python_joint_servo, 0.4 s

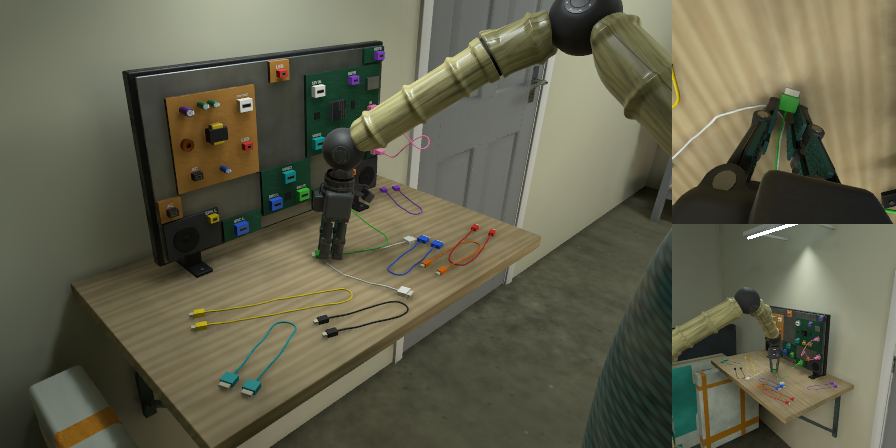R joints 124 13 37 90 -46 -49 -14, 824 -23 22, 6 9 -99, 86 -52 0, 22. Torso joints 550. Camera 14 575 589, 71 -54 -45, -60 -80 1
arm.servo_j([2.164, 0.226, 0.649, 1.563, -0.805, -0.848, -0.237])
arm.gripper.move(0.022)
torso.move(0.550)

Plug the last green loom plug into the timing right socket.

arm.servo_j([2.270, 0.185, 0.581, 1.538, -0.696, -0.887, 0.119])
arm.gripper.move(0.000)
